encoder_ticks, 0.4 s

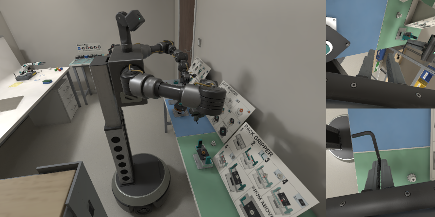R joints 92 43 -106 121 -59 1 68, 431 -191 166, -5 33 -94, 99 14 0, 4. L joints 87 43 -99 121 -37 2 -14, 446 72 226, 0 -71 -71, 1 -71 71, 25. Torso joints 803. Base. Camera 120 -1013 818, 10 83 -55, 99 -15 -4
3099,2542,843,3425,1379,2065,2824,4,3035,2532,920,3426,1622,2075,1894,25,803,0,0,2048

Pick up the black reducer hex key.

2996,2457,905,3377,1544,2029,2883,0,3036,2532,921,3427,1622,2076,1894,25,802,0,0,2048
